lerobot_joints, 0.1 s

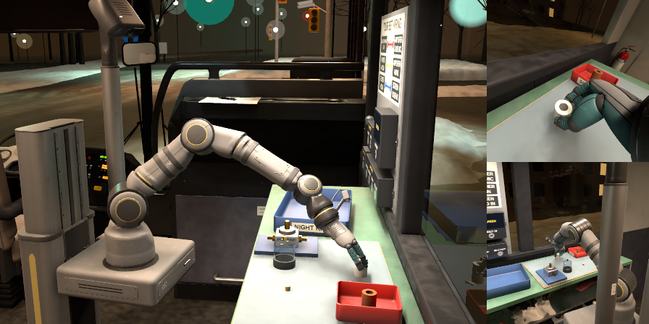R joints -29 41 -28 83 -30 27 113, 666 22 907, 47 20 -86, 40 -92 0, 23, tips 13 20 104, 17 56 105, 3 55 105. Torso joints 488. Base. Camera 714 -1182 1424, -27 94 -22, 96 27 0
{"j1.pos": -28.9, "j2.pos": 41.4, "j3.pos": -28.0, "j4.pos": 82.9, "j5.pos": -29.7, "j6.pos": 27.2, "j7.pos": 112.8, "grip.pos": 29, "thumb_x.pos": 13.1, "thumb_y.pos": 20.1, "thumb_z.pos": 104.3, "index_x.pos": 17.5, "index_y.pos": 56.4, "index_z.pos": 105.2, "middle_x.pos": 3.1, "middle_y.pos": 55.4, "middle_z.pos": 104.5, "t1.pos": 487.7, "forward.pos": 0.0, "left.pos": 0.0, "turn_left.pos": 0.0}

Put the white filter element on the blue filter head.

{"j1.pos": -28.9, "j2.pos": 40.9, "j3.pos": -27.9, "j4.pos": 82.9, "j5.pos": -29.6, "j6.pos": 27.7, "j7.pos": 112.5, "grip.pos": 10, "thumb_x.pos": 14.2, "thumb_y.pos": 32.9, "thumb_z.pos": 101.1, "index_x.pos": 17.0, "index_y.pos": 47.2, "index_z.pos": 102.5, "middle_x.pos": 3.2, "middle_y.pos": 52.0, "middle_z.pos": 103.6, "t1.pos": 487.7, "forward.pos": 0.0, "left.pos": 0.1, "turn_left.pos": 0.0}
